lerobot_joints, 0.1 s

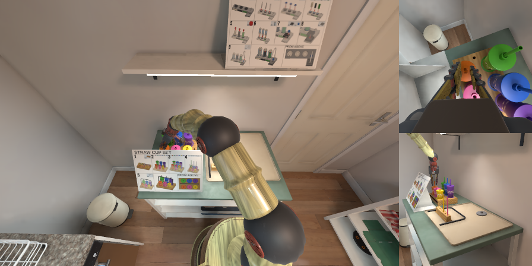R joints -31 18 39 72 34 33 -66, 613 443 170, 14 44 -89, 95 -32 -1, 22. Torso joints 276. Base. Camera 57 197 916, 67 0 -75, 1 -100 0
{"j1.pos": -30.6, "j2.pos": 18.4, "j3.pos": 39.4, "j4.pos": 72.0, "j5.pos": 33.5, "j6.pos": 33.4, "j7.pos": -66.4, "grip.pos": 17, "t1.pos": 276.2, "forward.pos": 0.0, "left.pos": 0.0, "turn_left.pos": 0.0}

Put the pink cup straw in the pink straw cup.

{"j1.pos": -30.2, "j2.pos": 16.7, "j3.pos": 39.2, "j4.pos": 73.2, "j5.pos": 33.1, "j6.pos": 34.2, "j7.pos": -66.1, "grip.pos": 17, "t1.pos": 276.2, "forward.pos": 0.1, "left.pos": 0.2, "turn_left.pos": 0.0}
